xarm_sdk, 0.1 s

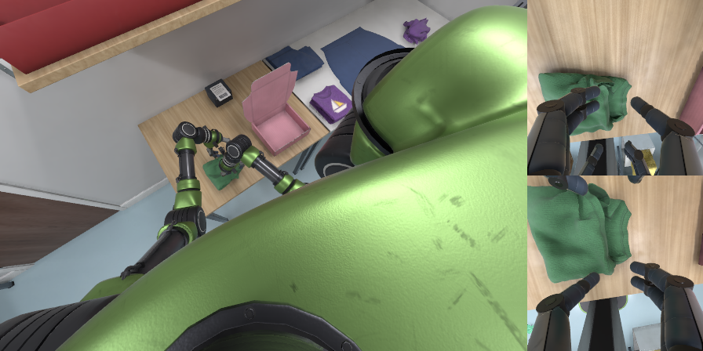R 405 -81 891, 13 -12 -98, 2 -99 12, 42, tips 0 -30 145, 12 29 146, -12 29 146. L 524 -81 891, -9 -12 -99, -7 -99 13, 43, tips 0 31 145, 12 -29 146, -12 -29 147. Base. Camera 76 -30 1700, 26 -18 -95, -56 -83 0
right.set_servo_cartesian([404.7, -80.8, 890.8, 173.1, -7.5, 1.8])
right.set_gripper_position(285)
right.move_thumb(0.0, -30.3, 145.3)
right.move_index(11.5, 28.9, 146.3)
right.move_middle(-11.5, 29.2, 146.5)
left.set_servo_cartesian([524.5, -80.8, 891.3, 172.5, 4.5, -4.7])
left.set_gripper_position(286)
left.move_thumb(0.0, 30.6, 145.1)
left.move_index(11.5, -28.9, 146.5)
left.move_middle(-11.5, -29.1, 147.0)
base.move(0.0, 0.0, 0.0)

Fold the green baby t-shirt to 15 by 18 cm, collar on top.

right.set_servo_cartesian([404.8, -79.5, 898.6, 180.0, -7.4, 0.9])
right.set_gripper_position(286)
right.move_thumb(0.0, -30.2, 145.3)
right.move_index(11.5, 29.4, 146.3)
right.move_middle(-11.5, 29.6, 146.5)
left.set_servo_cartesian([523.1, -78.5, 898.9, 179.4, 5.5, -4.1])
left.set_gripper_position(291)
left.move_thumb(0.0, 31.4, 145.0)
left.move_index(11.5, -29.3, 146.6)
left.move_middle(-11.5, -29.0, 147.0)
